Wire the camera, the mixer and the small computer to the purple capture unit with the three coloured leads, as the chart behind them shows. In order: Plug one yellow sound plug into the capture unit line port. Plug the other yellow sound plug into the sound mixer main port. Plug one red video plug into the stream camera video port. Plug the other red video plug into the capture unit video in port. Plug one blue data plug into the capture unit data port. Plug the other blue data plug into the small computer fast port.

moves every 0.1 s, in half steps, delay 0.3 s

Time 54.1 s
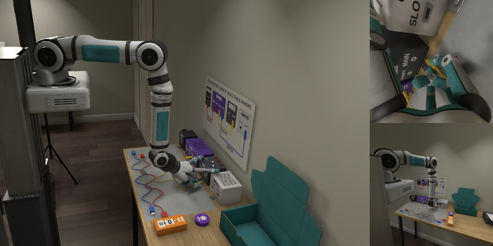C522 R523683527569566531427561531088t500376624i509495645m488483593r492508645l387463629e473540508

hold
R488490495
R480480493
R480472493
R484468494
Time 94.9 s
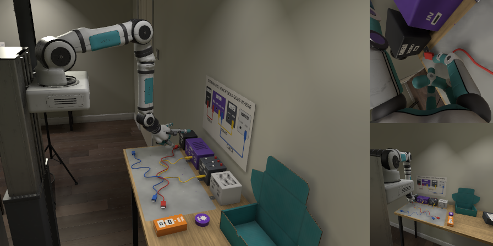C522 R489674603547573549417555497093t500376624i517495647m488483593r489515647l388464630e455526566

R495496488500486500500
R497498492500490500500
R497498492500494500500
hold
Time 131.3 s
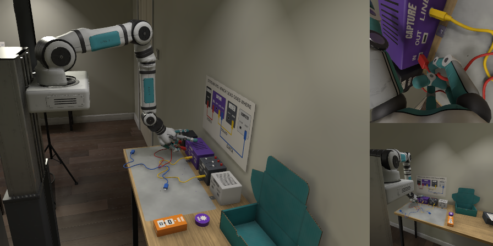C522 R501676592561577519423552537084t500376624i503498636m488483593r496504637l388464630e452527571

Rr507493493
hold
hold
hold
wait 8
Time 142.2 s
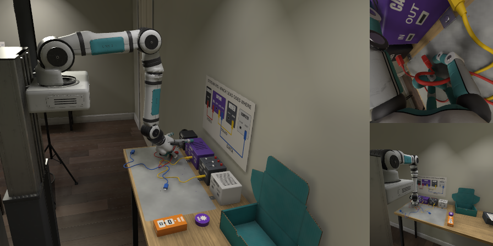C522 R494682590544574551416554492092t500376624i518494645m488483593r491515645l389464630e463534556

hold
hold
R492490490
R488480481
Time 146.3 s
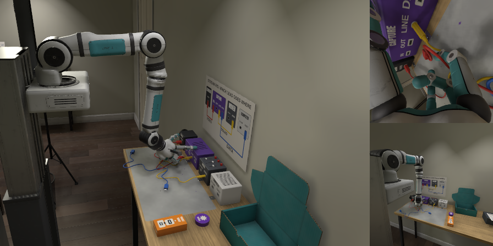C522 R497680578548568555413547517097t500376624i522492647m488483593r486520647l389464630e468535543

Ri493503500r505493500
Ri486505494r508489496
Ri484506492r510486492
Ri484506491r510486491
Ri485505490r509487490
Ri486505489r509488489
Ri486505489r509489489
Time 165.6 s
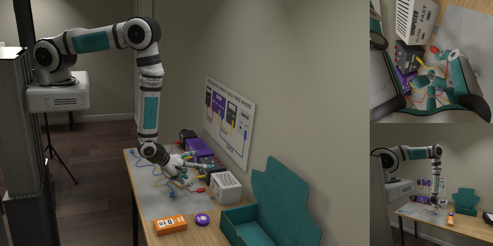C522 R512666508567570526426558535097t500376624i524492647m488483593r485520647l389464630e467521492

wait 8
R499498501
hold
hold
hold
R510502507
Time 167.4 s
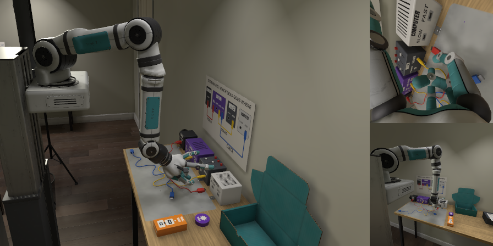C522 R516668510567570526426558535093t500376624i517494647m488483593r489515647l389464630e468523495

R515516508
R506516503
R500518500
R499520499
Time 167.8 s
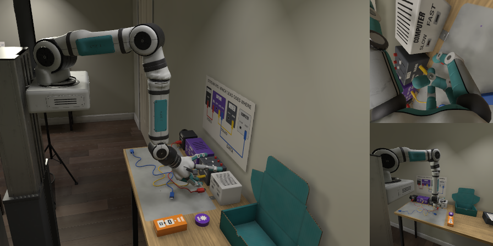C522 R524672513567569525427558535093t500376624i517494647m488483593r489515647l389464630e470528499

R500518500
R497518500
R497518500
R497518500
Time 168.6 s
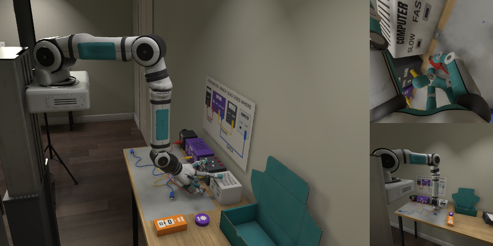C522 R525681513567569525427558535093t500376624i517494647m488483593r489515647l389464630e471537499

Ri501503500r503501499
Ri501504500l499500499
R497500500i493505500r507495500l498500499
Ri487506494r510490494l497500498
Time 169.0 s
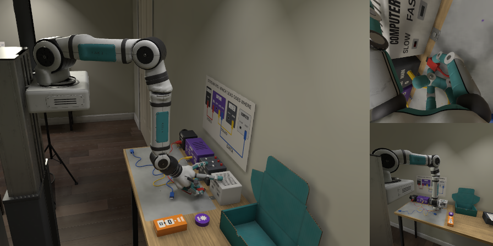C522 R525682513568569525427558535093t500376624i517494646m488483593r488514646l389464630e472538499

Rl499500499
Ri489507493l501500501
Ri491507493
Rr510493494
hold
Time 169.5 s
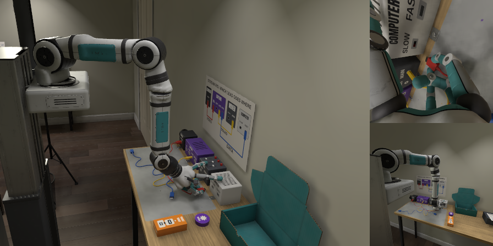C522 R525683513567569525427558535091t500376624i514493647m488483593r489512647l387464628e472538499

hold
hold
hold
hold
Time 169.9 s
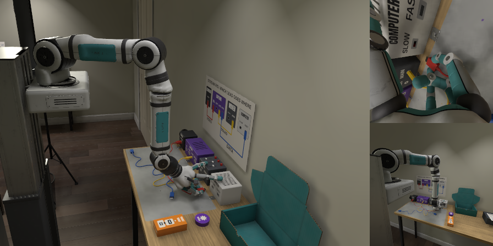C522 R525683513567569525427558535091t500376624i515493646m488483593r489512647l387464629e472538499

R499480499
R499462499
R497462500
R499472501
R500484500
hold
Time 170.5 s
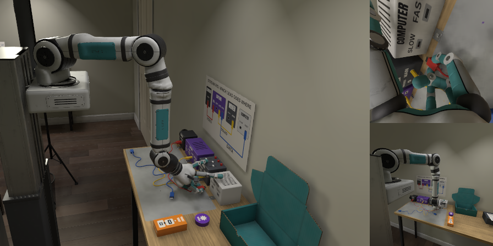C522 R525678513568569525427558535091t500376624i515494646m488483593r489512647l388464629e471532499

hold
hold
Ri487505494r510488492
Ri485506492r511487491
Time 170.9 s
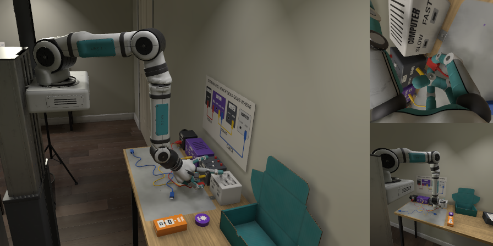C522 R525675513567569525427558535091t500376624i515494646m488483593r489512647l388464629e471530499

Ri485506491
Ri486508491r512490492
hold
hold
hold
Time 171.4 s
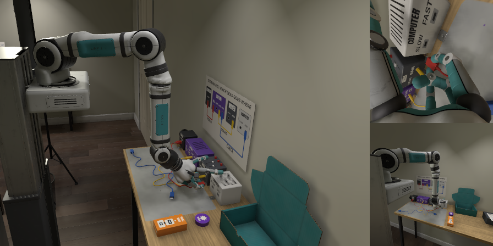C522 R525675513567569525427558535091t500376624i514492646m488483593r488510646l388464629e471531499

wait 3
R489484506501502501500
R479472514502504504500
R469460526500506506500
R461456540500506506500
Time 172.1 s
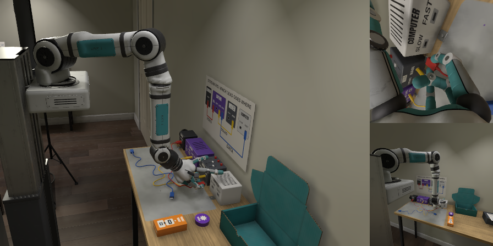C522 R524675513567569525427558535091t500376624i514492646m488483593r488510646l388464629e470529500

R456464563499504504500
R456478584
R460490596
R461498600500502500500
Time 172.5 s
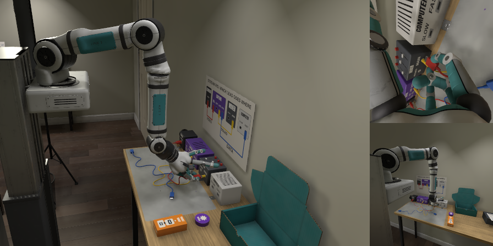C522 R516666523565572523426555539091t500376624i514492646m488483593r489511646l388464629e469519509

R461500600
R460500598
R463500598
R463500598
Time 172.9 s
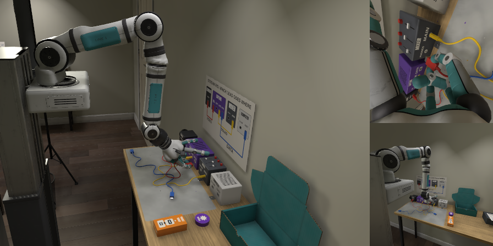C522 R509665542565573522426555539091t500376624i514492646m488483593r489511646l388464629e468518531

R463498598
R464500597501498501500
R467506594
R473514586
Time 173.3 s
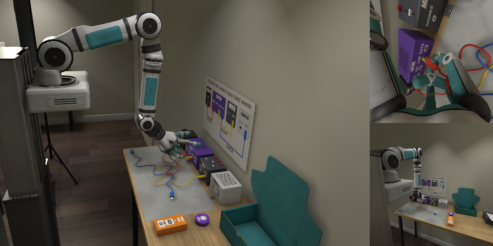C522 R502665564565573522426555539091t500376624i514492646m488483593r489511646l388464629e460518553

R485526570
R498534552
R509530532
R515520519
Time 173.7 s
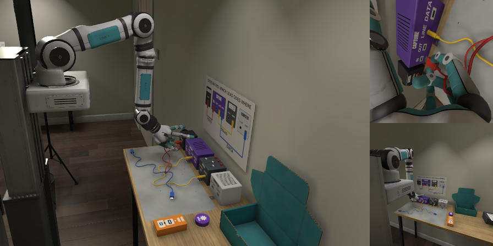C522 R496668585565573522426554539091t500376624i514492646m488483593r489511646l388464629e452522569

R515510511
R512504505
R509502502
R506502500
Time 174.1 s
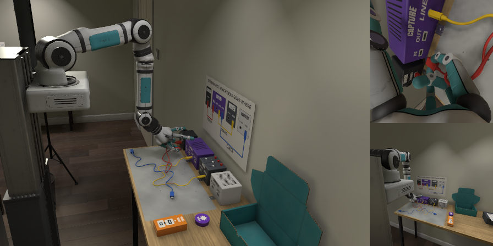C522 R498674592565573522426554539091t500376624i514492646m488483593r489511646l388464629e451527572

R504500498
hold
hold
hold
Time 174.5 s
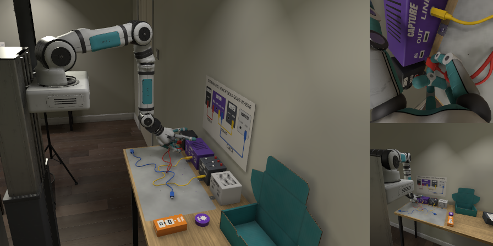C522 R500675593565573522426554539091t500376624i514492646m488483593r489511646l388464629e452528571

hold
hold
hold
hold
hold
R500498497
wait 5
R507498498497502497500
R514498502494502497500
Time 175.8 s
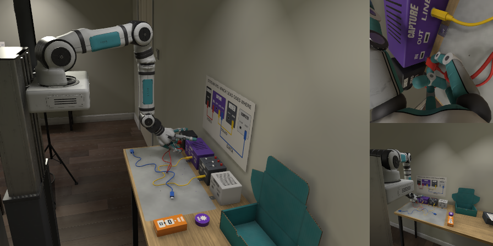C522 R501675592565573523426554539091t500376624i514492646m488483593r489511646l388464629e452528571

R514498505
R511498502
R506500500
hold
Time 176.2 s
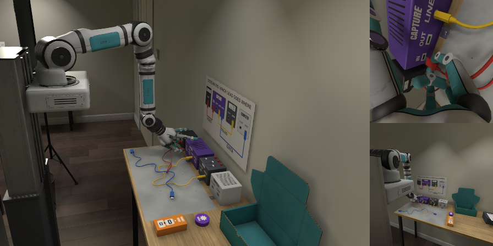C522 R503675593566573520426556538091t500376624i514492646m488483593r489511646l388464629e452529572

R501496499
R503494497
R504496498
R507498501
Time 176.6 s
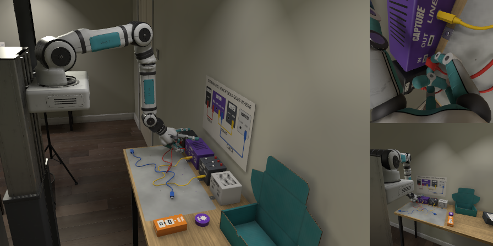C522 R504675593566573520426556538091t500376624i514492646m488483593r489511646l388464629e452529571

R509496502
R509496502
R509496502
hold
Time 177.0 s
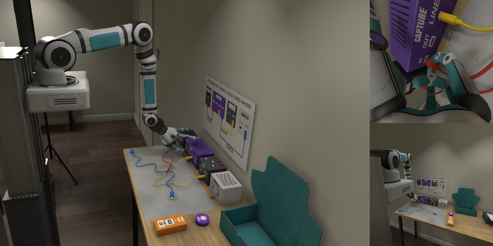C522 R505675594565573520426556538091t500376624i515493646m488483593r490512647l388464629e452529571

hold
hold
R507498504
R510496507
R513496506
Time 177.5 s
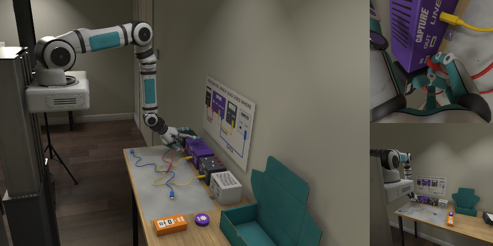C522 R505675594565573520426556538091t500376624i516493647m488483593r491513647l388464629e452528571

R513494506
R513494504
R513494504
R512500505
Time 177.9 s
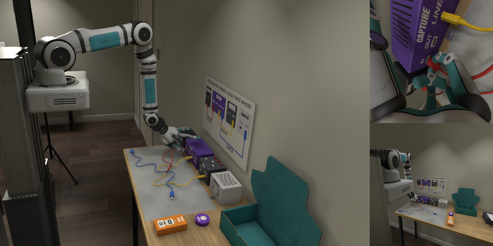C522 R506675594565573520426556538091t500376624i517494647m488483593r492513646l388464629e452528571

R512504505
R509500502
R504492501
hold
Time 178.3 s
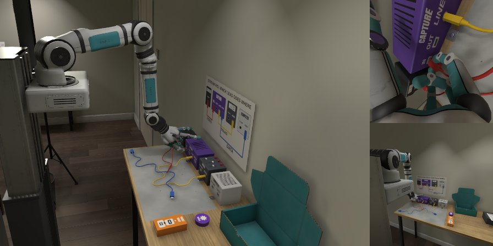C522 R507675595565573520426556538091t500376624i516493647m488483593r491512646l388464629e452529571

R503498500
hold
hold
hold
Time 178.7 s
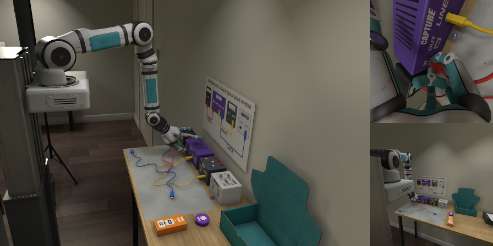C522 R508674595565573520426556538091t500376624i516493647m488483593r491512646l388464629e452528571

R504502501
R506504503
R506498503
R506494503
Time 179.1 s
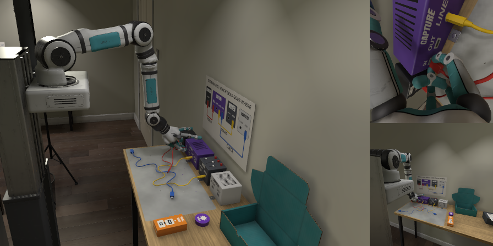C522 R508675595565573520426556538091t500376624i516493647m488483593r491512646l388464629e452529571

R509498502
R509502502
R507498504
R507494507
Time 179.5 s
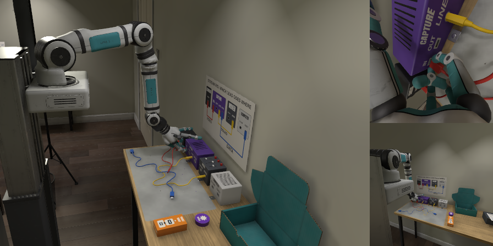C522 R508675595565573520426556538091t500376624i516493647m488483593r491512646l388464629e452529571

R509498502
R510502498
R510498501
R509494505
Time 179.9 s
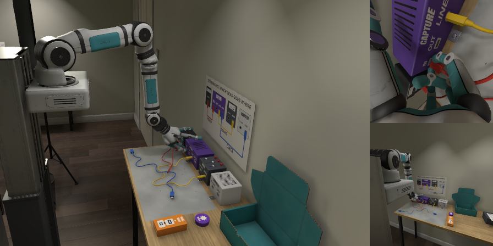C522 R508675595565573520426556538091t500376624i516494647m488483593r491512646l388464629e452529571

hold
R507498504
hold
R509498502
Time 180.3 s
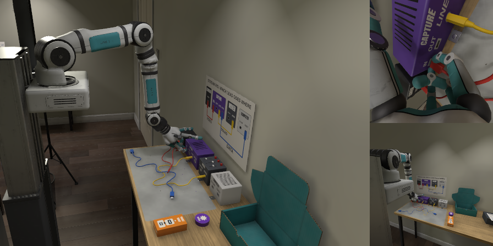C522 R508675595565573520426556538091t500376624i516494646m488483593r491513646l388464629e453529570

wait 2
R510496504
R510494504
R510500504
R512504505
R510500507
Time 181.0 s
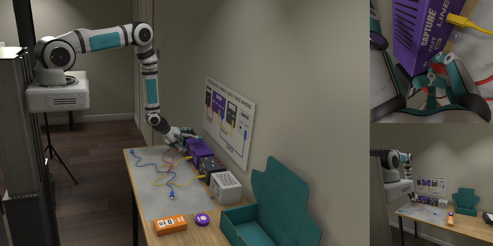C522 R508675595565573520426556538091t500376624i517494646m488483593r492513646l388464629e453529570

R510494507
R512498505
R513502501
R513498504
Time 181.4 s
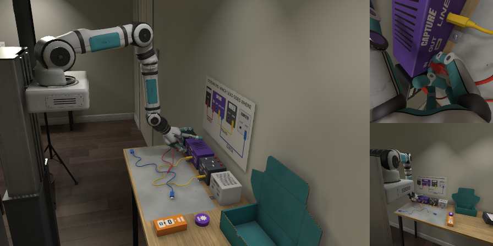C522 R509675595565573520426556538091t500376624i517495646m488483593r492513646l388464629e453529570

R514494505
R513496506
R512500505i483504491
hold
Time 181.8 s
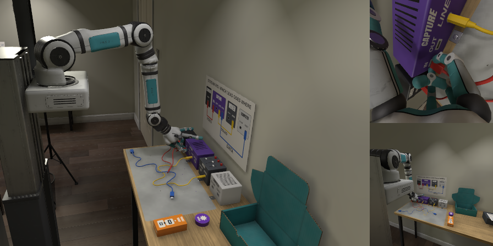C522 R509675595565573520426555538091t500376624i517495646m488483593r492514646l388464629e453529570

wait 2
R509498502
R504498501
R501498501
hold
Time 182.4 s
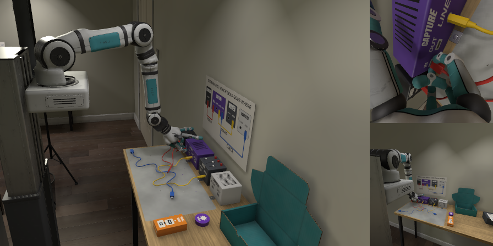C522 R509675595565573520426555538091t500376624i517495646m488483593r492513646l388464629e453529570

hold
Ri502500499r499502499
Ri508498500r495507500
hold
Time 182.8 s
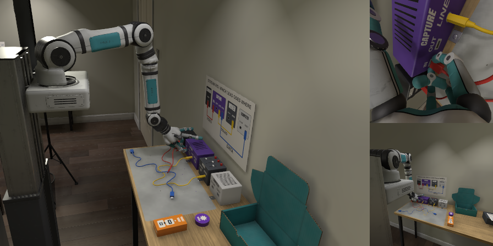C522 R508675595565573520426556538091t500376624i516494646m488483593r491512646l388464629e453529570

R503498500i507496499r494506500
Ri508495500r493506500
Ri506494501r492506500
hold
